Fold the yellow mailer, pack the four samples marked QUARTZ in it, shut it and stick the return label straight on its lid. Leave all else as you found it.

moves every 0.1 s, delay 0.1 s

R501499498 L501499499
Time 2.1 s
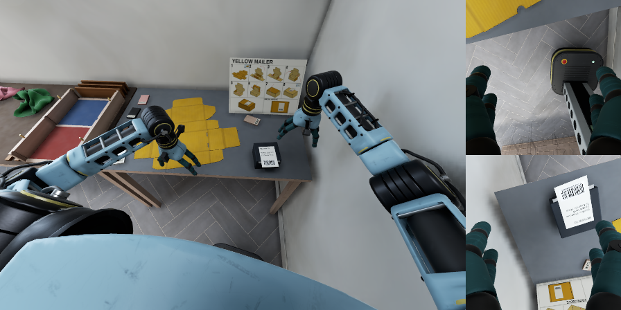C557 R562625353500600500404500527112t519434631i519566631m481566631r481434631e585575279 L451637328500600500596500473112t519566631i519434631m481434631r481566631e394585278

B501503500
B505509502
L499500499 B511519504
B517528505
B522537506
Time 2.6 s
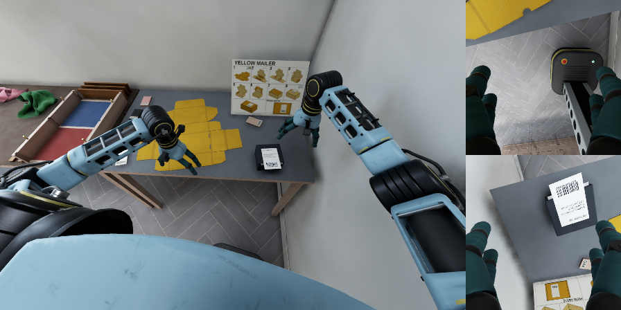C557 R562625353500600500404500527112t519434631i519566631m481566631r481434631e583575281 L451636329499600500596501473112t519566631i519434631m481434631r481566631e392585280

B525544508
B529551509
B531555510
R499499498 B533559510
B534560511
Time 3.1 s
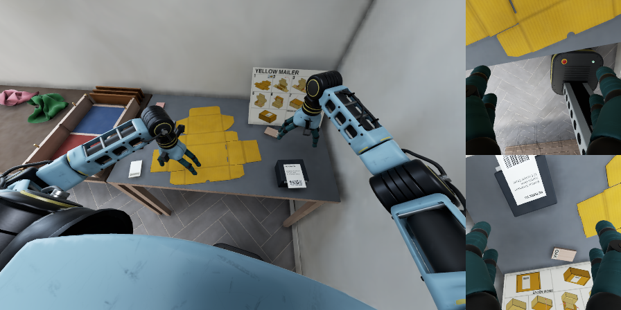C557 R562625353500600500404500527112t519434631i519566631m481566631r481434631e584575280 L451637328500600500596500473112t519566631i519434631m481434631r481566631e393585278

B534560511
B533558511
B532555510
B529551509
B525545508
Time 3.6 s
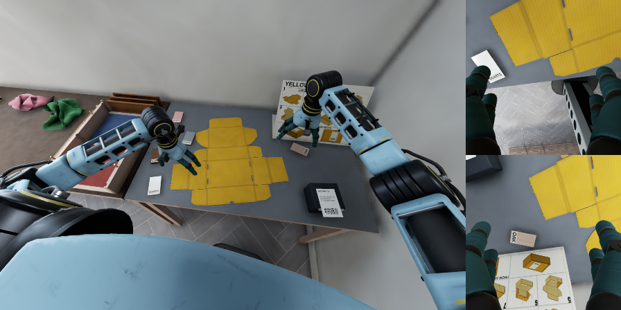C557 R563625352500600499404500527112t519434631i519566631m481566631r481434631e585575278 L452637328500600500596500473112t519566631i519434631m481434631r481566631e394585277

B521537506
B517529505
B512520503
B506510502
hold
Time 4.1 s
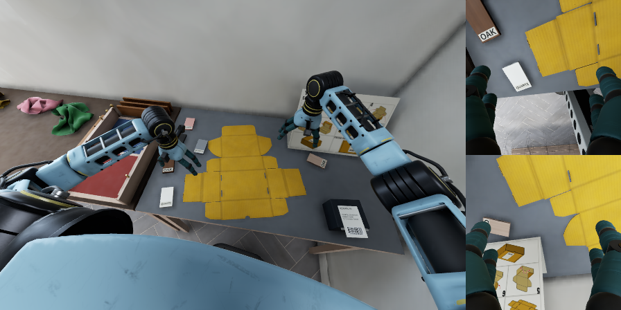C557 R563625352500600499404501527112t519434631i519566631m481566631r481434631e586575278 L452637327500600499596500473112t519566631i519434631m481434631r481566631e395585276

hold
hold
hold
hold
R499500500
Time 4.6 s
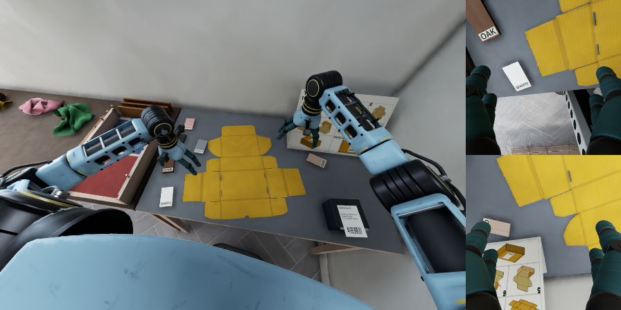C557 R562625353500600500404500527112t519434631i519566631m481566631r481434631e584575280 L451637328500600500596500473112t519566631i519434631m481434631r481566631e394585278

L505500497499500498500
L516502494498499493500e503503501
L530505490496498486500e504505501
L546507487493497479500e506508502
L562505483490494471500e508511502
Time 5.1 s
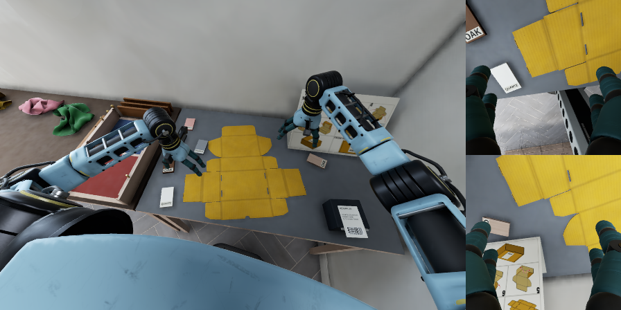C557 R562625353500600500404500527112t519434631i519566631m481566631r481434631e585575279 L460638326513599495596486475112t519566631i519434631m481434631r481566631e395586278

L577499480486491463500e511513502
L589489479482486456500e512514501
L596477481477480451500e514515501
L597463489472472448500e517517501
L592453502466465448500e519519502
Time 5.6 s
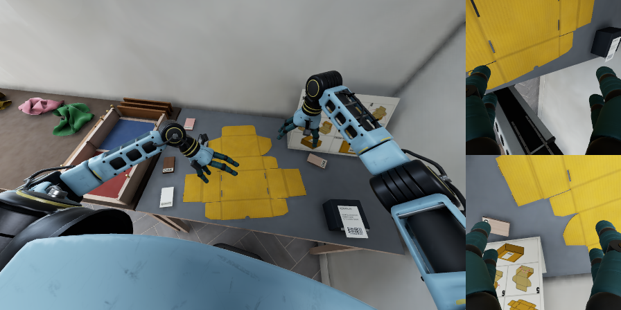C557 R562625353500600500404500527112t519434631i519566631m481566631r481434631e585575279 L498633318571568482570429507112t519566631i519434631m481434631r481566631e400592279

L581449519459458450500e521520502
L566455537452452454500e524520502
L549472553445447460500e526520502
L531500562439444468500e528519501
L516533561435443478500
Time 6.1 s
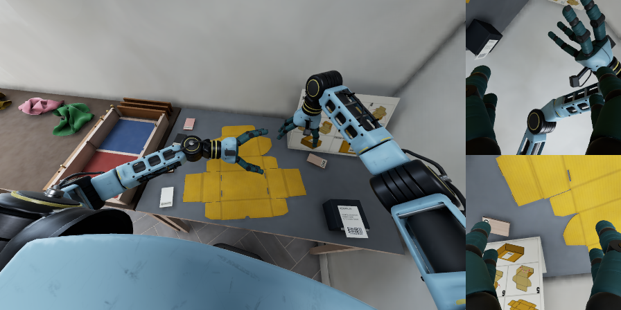C557 R562625353500600500404500527112t519434631i519566631m481566631r481434631e584575279 L525615332598511514496434575112t519566631i519434631m481434631r481566631e408598280

L504566549431444488500e531518501
L496587531431447498500e534518502
L491593515434451507500e536515505
L486582507440457514500e539510512
L482563503446463518500e539504518
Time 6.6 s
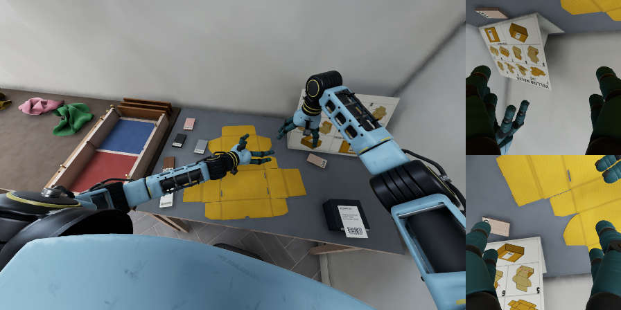C557 R562625353500600500404500527112t519434631i519566631m481566631r481434631e584575279 L524648352561548563423521560112t519566631i519434631m481434631r481566631e424607282

L482545495450470520500e538499522
L485529483452478520500e537496523
L489516472455485519500e534494522
L488505469460489518500e530491520
L483498474467489518500e524489520
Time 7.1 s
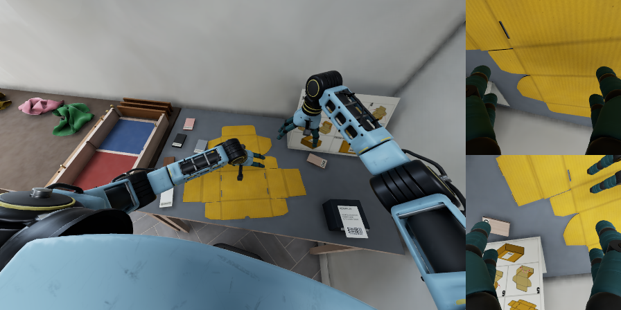C557 R562625352500600500404500527112t519434631i519566631m481566631r481434631e584575279 L517663346527591531404523516112t519566631i519434631m481434631r481566631e435606289

L477495483475488517500e518488519
L475493491482488516500e513488517
L477493497487490514500e509490514
L483494499492493510500e507492510
hold
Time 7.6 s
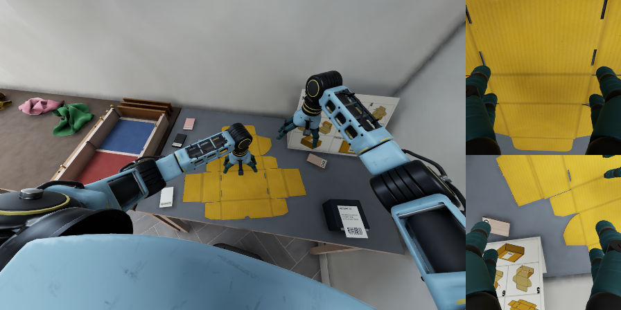C557 R562625352500600500404500527112t519434631i519566631m481566631r481434631e584575279 L508661339503600502400503496112t519566631i519434631m481434631r481566631e442602296

hold
L499499499
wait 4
L500499498
hold
hold
